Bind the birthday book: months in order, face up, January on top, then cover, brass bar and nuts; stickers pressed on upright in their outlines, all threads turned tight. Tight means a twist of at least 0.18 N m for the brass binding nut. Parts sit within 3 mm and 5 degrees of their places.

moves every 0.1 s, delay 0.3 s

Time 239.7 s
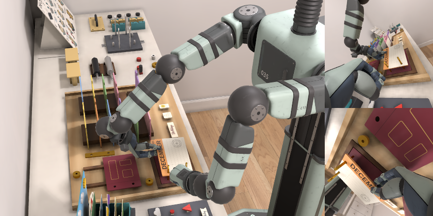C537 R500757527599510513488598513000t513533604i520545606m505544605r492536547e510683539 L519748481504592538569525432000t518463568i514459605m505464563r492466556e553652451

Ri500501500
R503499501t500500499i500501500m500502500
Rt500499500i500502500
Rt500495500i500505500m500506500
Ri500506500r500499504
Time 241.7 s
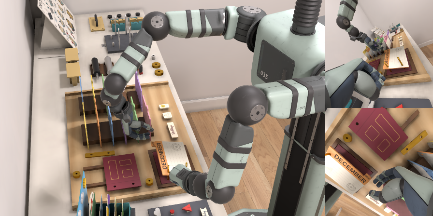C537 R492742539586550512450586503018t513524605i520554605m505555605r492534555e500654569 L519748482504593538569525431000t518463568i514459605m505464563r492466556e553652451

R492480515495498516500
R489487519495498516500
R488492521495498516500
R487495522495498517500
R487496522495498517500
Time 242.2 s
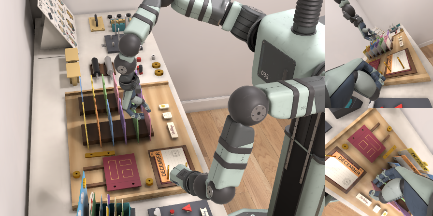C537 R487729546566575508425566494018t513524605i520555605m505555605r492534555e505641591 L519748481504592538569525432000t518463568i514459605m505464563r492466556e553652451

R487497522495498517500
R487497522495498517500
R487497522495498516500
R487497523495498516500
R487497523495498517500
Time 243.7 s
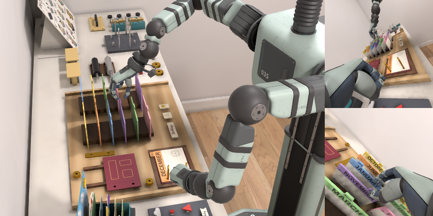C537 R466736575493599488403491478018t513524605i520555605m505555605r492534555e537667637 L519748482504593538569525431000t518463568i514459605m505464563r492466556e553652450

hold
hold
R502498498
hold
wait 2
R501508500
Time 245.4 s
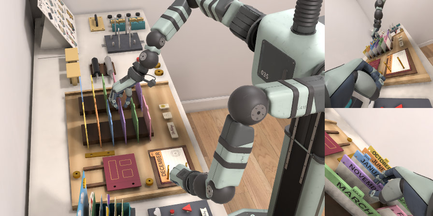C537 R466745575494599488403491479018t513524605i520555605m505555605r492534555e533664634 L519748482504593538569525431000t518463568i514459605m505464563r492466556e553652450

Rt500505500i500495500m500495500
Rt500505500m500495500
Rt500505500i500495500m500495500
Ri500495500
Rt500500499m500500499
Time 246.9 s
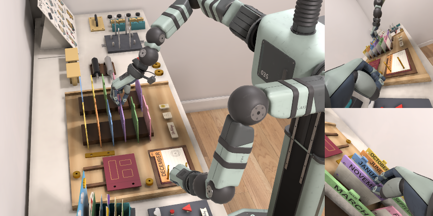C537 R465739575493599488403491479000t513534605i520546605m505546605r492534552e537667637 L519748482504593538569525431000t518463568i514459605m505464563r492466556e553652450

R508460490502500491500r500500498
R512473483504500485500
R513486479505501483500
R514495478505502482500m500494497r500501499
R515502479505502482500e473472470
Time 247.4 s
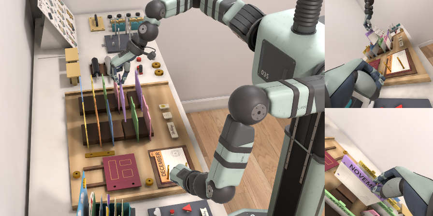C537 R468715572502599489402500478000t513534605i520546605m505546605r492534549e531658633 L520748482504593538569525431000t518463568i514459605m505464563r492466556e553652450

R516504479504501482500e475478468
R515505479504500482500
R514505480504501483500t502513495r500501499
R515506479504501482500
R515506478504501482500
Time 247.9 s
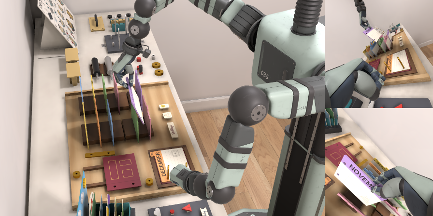C537 R477715561535594498408534482000t513534605i520546605m505546605r492535548e517642617 L519748482504593538569525431000t518463568i514459605m505464563r492466556e553652451

R515506478504501483500e483489460
R515506479504501483500
R515506480504500482500
R516507480504501482500
R515508479504501483500e489503456
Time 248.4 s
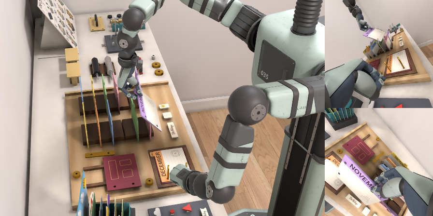C537 R485718550564577505424564487000t513534605i520546605m505546605r492536547e508637597 L519748481504593538569525432000t518463568i514459605m505464563r492466556e553652451

R514510479504501483500
R514512481504501483500
R514516482504501482500
R513521483504501482500e496525448
R512526483504501483500e501532445
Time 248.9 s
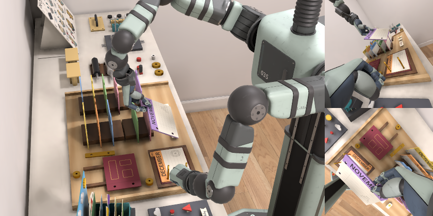C537 R493722539586550509450586495000t513534605i520546605m505546605r492536547e502641575 L519748482504593538569525432000t518463568i514459605m505464563r492466556e553652451

R510531485504501483500t501513495i498493497e504542445
R508535487503501484500e509552449
R505532491502500488500e513551464
R504527494501500491500e511544479
R504515498e507527490
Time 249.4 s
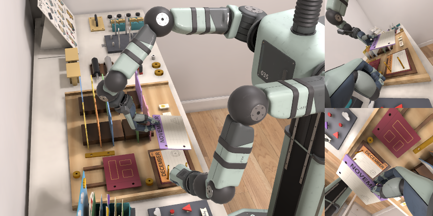C537 R499737529598515510484599504000t513534605i520546605m505546605r492536547e503660548 L519748481504593538569525432000t518463568i514459605m505464563r492466556e553652451

R503504501500501499500
hold
hold
hold
hold
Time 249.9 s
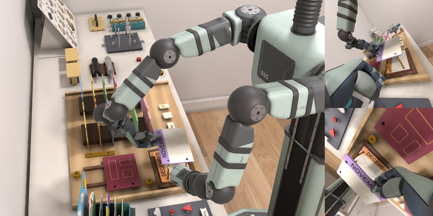C537 R500745527599507510493600505000t513534605i520546605m505546605r492536547e506672542 L520748481504593538569525431000t518463568i514459605m505464563r492466556e553652451

hold
hold
R502499502
hold
hold
R502499500m500495498
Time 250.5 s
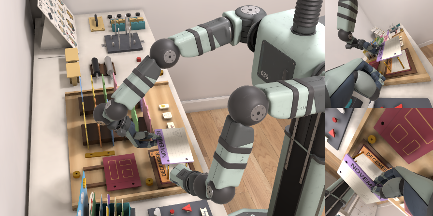C537 R500745528599507510492600505000t513534605i520546605m505546605r492536547e506671542 L520748481504592538569525432000t518463568i514459605m505464563r492466556e553652451

R501502499499499499500
R500508498498497498500
R500511498498496499500
R501510499
R502510501501500500500
R503511501503500501500
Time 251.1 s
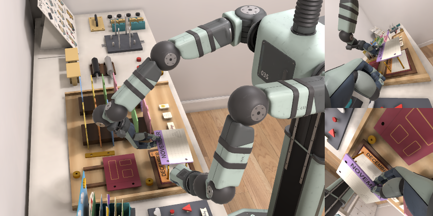C537 R499748527599505513494600502000t513534605i520546605m506546605r492536547e507676541 L519748481504592538569525432000t518463568i514459605m505464563r492466556e553652451

R503513500505501502500
R503514500506501502500
R504511500505501502500
R503505500
hold
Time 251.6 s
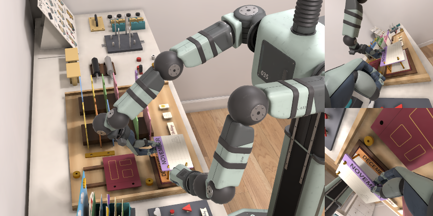C537 R499754527599506513493599508000t513534605i520546605m506546606r492536547e510684540 L520748481504593538569525432000t518463568i514459605m505464563r492466556e553652451

hold
R502498501500500500500
Rt501507498i499497499m499497499
Rt499500500i500499500m500499500
Rt500499500i500501500m500501500
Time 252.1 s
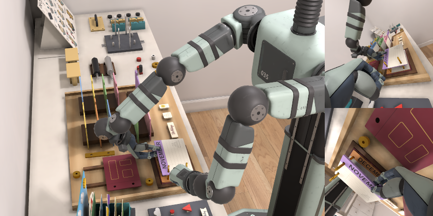C537 R499757527599507513491599511000t513534605i520546605m506546606r492536547e511686540 L519748481504592538569525432000t518463568i514459605m505464563r492466556e553652451

hold
Rt500500499i500501500m500502500
Rt500499500i500502500m500502500
Rt500495500i500505500m500506500
Rt500494500i500506500r500499504
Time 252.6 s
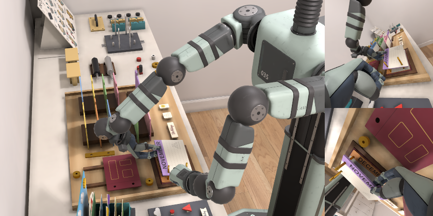C537 R499757527599507513492599511003t513532605i520547605m506548606r492536547e511686540 L520748481504592538569525432000t518463568i514459605m505464563r492466556e553652451

Rm500503500
Rt500498500r500499504
Ri500499500r500499504
Rr500499504
R499499505499500503500r500499504
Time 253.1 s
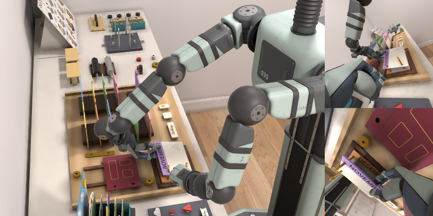C537 R499757527599507513492599511014t512526605i520553605m506553606r492535551e511686540 L519748481504592538569525432000t518463568i514459605m505464563r492466556e553652451

R493498514498500508500
R488497522498500513500e489482512
R486497525497500515500e486479519
R489489523497500515500t500498499i500503500m500502499e482468531
R494473516497500516500e479454546
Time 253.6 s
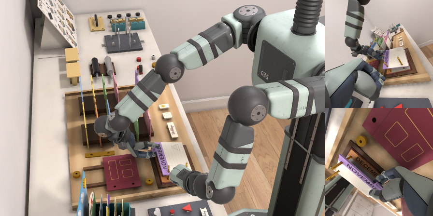C537 R497757530598515512484598509013t512526605i520552605m506553606r492534555e508680542 L520748481504592538569525432000t518463568i514459605m505464563r492466556e553652451

R498458508497499517500t500498500e485444555
R500449502496497518500e495443551
R500452501496497518500
R494460504496498517500
R485471508496498517500
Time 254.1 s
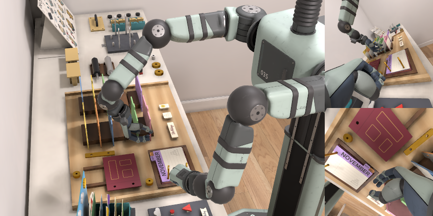C537 R491745539589545511455589503017t512525604i520555605m506555605r492534556e500654569 L519748482504592538569525431000t518463568i514459605m505464563r492466556e553652451

R476482512495498517500
R470490516495498516500
R467495518495498516500
R466496518495498517500
R466496518495499518500
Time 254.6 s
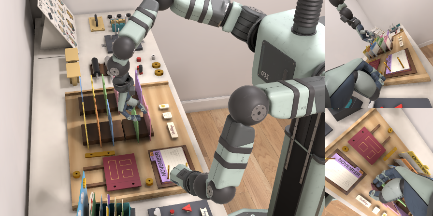C537 R482729543569572509428569493018t512524605i520555605m506555605r492534556e503641586 L520748481504592538569525432000t518463568i514459605m505464563r492466556e553652451

R466496518495499518500
R465497518495498517500
R466497518495498517500
R465497518495498518500
R466497518495498518500
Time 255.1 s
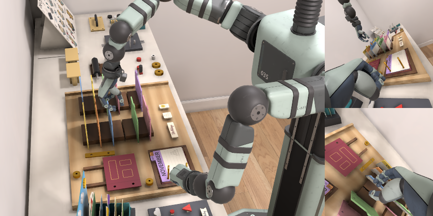C537 R459727553539592501409539485018t512524605i520555605m506555605r492534556e507641598 L520748482504593538569525431000t518463568i514459605m505464563r492466556e553652451

R466498518495498517500e505514517
R469503517495499516500e504517515
R474511517495499516500e503519513
R482518514496499514500e502520510
R491522511497499510500
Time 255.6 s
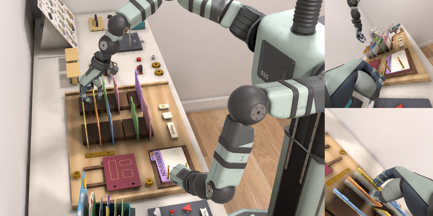C537 R439727563509599493402507479018t512524605i520555605m506555605r492534556e510648609 L519748482504593538569525431000t518463568i514459605m505464563r492466556e553652451

R498517506
R502508502499500502500
R502500499
hold
hold
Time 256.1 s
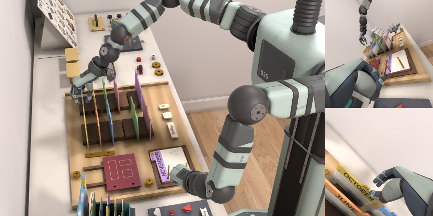C537 R432736568494599488403491478018t512524605i520555605m506555605r492534556e511655613 L519748482504593538569525431000t518463568i514459605m505464563r492466556e553652450

hold
hold
R501499498
hold
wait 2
R502507500
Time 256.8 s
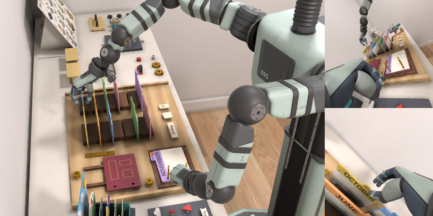C537 R432736567493599487403491478018t512524605i520555605m506555605r492534556e511655612 L519748482504593538569525431000t518463568i514459605m505464563r492466556e553652451

R503516501
R503520501
R502518500
R501511499
R501503500501500500500
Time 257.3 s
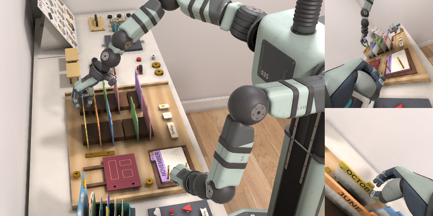C537 R433743567494599487403491478018t512524605i520555605m506555605r492534556e510657611 L519748482504593538569525432000t518463568i514459605m505464563r492466556e553652451

hold
Rt500503500i500498500m499499500
Rt500506500i500495500m499496500
Rt500506500
Rt500506500i500495500m500496500
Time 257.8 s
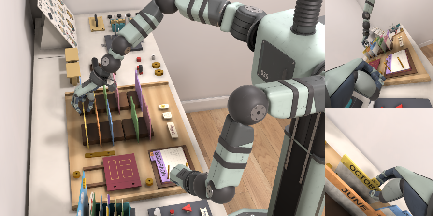C537 R433745568494599488403491478017t512525605i520555605m506555605r492534556e509658610 L519748482504593538569525431000t518463568i514459605m505464563r492466556e553652451

Rt500505500i500495500m500496500
Rt500505500i500495500m500496500
Rt500505500i500494500m500496500
Rt500501500i500498500m500495500
Ri499500499m500495500
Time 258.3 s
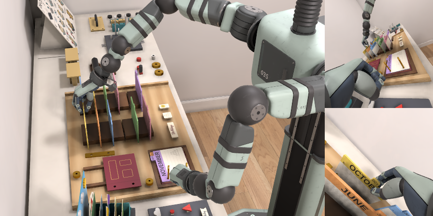C537 R433745568494599488403491478003t512532605i520548606m505549605r492534556e509658610 L519748482504593538569525431000t518463568i514459605m505464563r492466556e553652451

Rt500506498i499496498m500500499
Rt501512496i499494498m500499498r500500499
Rt502516494i499493498m500497497r500500497
R502497499t502516495i498492498m500495498
R502488499
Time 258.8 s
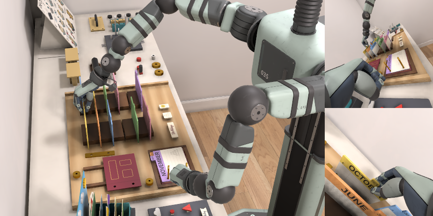C537 R433745568494599488403491478001t512533605i520546605m505547605r492534555e509658610 L519748482504593538569525432000t518463568i514459605m505464563r492466556e553652451

R502476500t501514495i498491497m499494497r500500498
R501463500r500500498
R502455500
R503449499500500499500r500500498
R506449497500500497500e507483505
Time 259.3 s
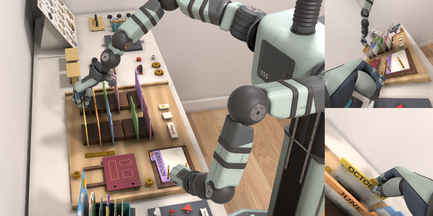C537 R433734567494599488403491478000t512534605i521545606m505547605r492534551e511654612 L519748482504593538569525431000t518463568i514459605m505464563r492466556e553652451

R515458490502500492500
R524472485504500486500r500500498
R528485482505501483500
R530497481505501482500
R531503481504501482500
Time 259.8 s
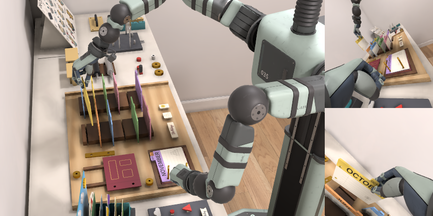C537 R439714564505599491402503478000t512534605i521545606m505547605r492534550e514644613 L519748482504593538569525431000t518463568i514459605m505464563r492466556e553652450

R530504482504501482500r500501499
R530505482505501482500
R531506481505501482500
R531506481504501482500
R530505482504501482500t502515495m500495498r500501499
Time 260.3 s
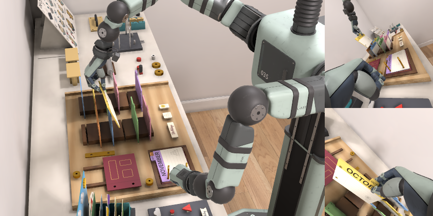C537 R458715554541591500410540483000t512534605i521545606m505547605r492535547e509637600 L519748482504593538569525431000t518463568i514459605m505464563r492466556e553652451

R530505482504501482500
R531506482505500482500
R531507482505500482500
R530506482504501482500
R531507482504501482500e496503465
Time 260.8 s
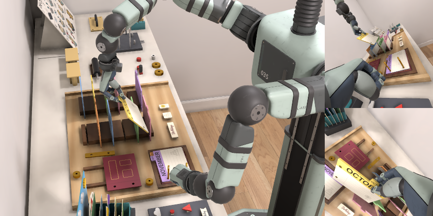C537 R473718545567574506427567488000t512534605i521545606m505547605r492536547e505637585 L519748482504593538569525431000t518463568i514459605m505464563r492466556e553652451

R530508483504501483500e497505464
R529511483504501483500
R527516484505501482500
R524522485504501482500
R521527486504501482500
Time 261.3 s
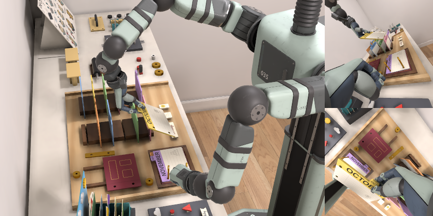C537 R491723535589544510456590496000t512534605i521545606m505547605r492536547e502640569 L520748481504593538569525432000t518463568i514459605m505464563r492466556e553652451

R516533488504501483500
R511536489503501485500
R508534491502501488500
R505527494501500491500t503515494m500494497
R504515498500500495500
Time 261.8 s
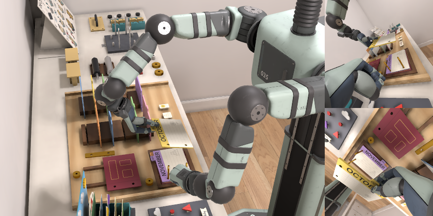C537 R499737529598515511484599504000t512534605i521545606m505547605r492536547e504661546 L519748481504593538569525432000t518463568i514459605m505464563r492466556e553652451

R503504501
hold
hold
hold
hold
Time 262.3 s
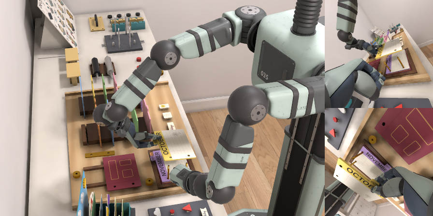C537 R500745527599507511493600505000t512534605i521545606m505547605r492536547e506672541 L520748481504593538569525431000t518463568i514459605m505464563r492466556e553652451

R502499501
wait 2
R501503501506501499500
R500507501512503499500
R501508500510502499500
R502507500505501499500
R502507501503500500500
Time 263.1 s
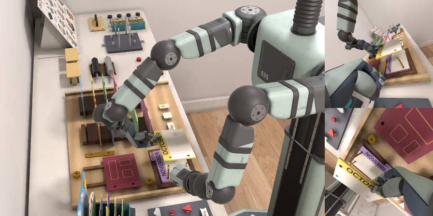C537 R499746527599505509494599514000t512534605i521545606m505547605r492536547e508676539 L520748481504592538569525432000t518463568i514459605m505464563r492466556e553652451

R502508501
R502510501502501501500
R503512501504501502500
R503513501506501502500
R503512500506501502500
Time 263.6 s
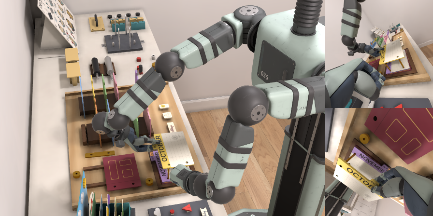C537 R499751527600504509494598520000t512534605i521545606m505547605r492536547e510683538 L520748481504592538569525432000t518463568i514459605m505464563r492466556e553652451

R503507500
hold
hold
hold
hold
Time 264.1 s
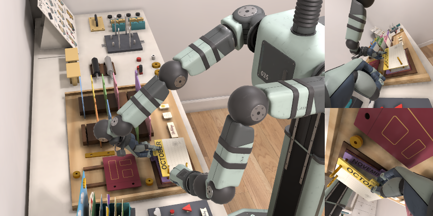C537 R499757527600506508492596528000t512534605i521545606m505547605r492536547e513689538 L520748481504592538569525432000t518463568i514459605m505464563r492466556e553652451

Rt503511496i498494498m500496498
Rt501504499i499498499m500498499
Rt500499500i500501500m500501500
hold
Ri500501500m500501500
Rt500500499i500501500m500501500
Rt500498500i500503500m500503500
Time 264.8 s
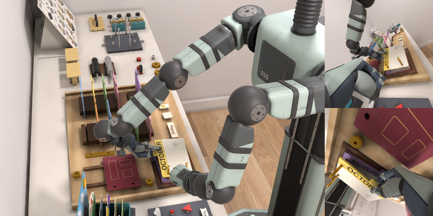C537 R499757527600506508492596528002t512532605i521546606m505548605r492536547e513689538 L520748481504592538569525432000t518463568i514459605m505464563r492466556e553652451

Rt500492499i500506500m500508500r500499503
Rt500493500r500499504
Rt500496500i499504500m500505500r500500506
Rt500499500m500501500r500499505
Ri499500499m500498500r500499504
